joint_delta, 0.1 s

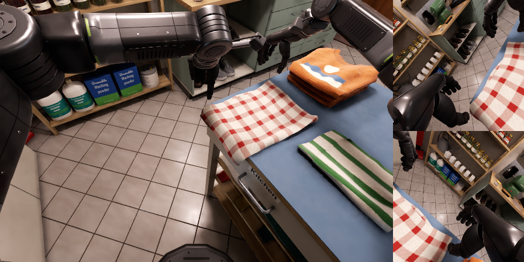R joints 98 31 -83 45 100 -66 -26, 694 -254 945, -4 -3 -100, 79 62 -5, 58, tips 15 10 124, 21 83 125, 4 83 125, -13 83 122, -28 86 110. L joints 109 8 -100 80 70 -77 80, 578 -36 944, -5 0 -100, -100 -8 5, 58, tips 15 -10 124, 21 -83 126, 4 -83 125, -13 -84 122, -28 -86 110. Torso joints 227. Base. Head 0 46. Camera 126 -2 1307, 62 0 -79, 0 -100 0

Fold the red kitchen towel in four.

R500501500504499500504501t500500500i500500500m500500500r500500500l500499500 L500500500501500499501501t500500500i500500500m500500500r500500500l500500500 B500500500
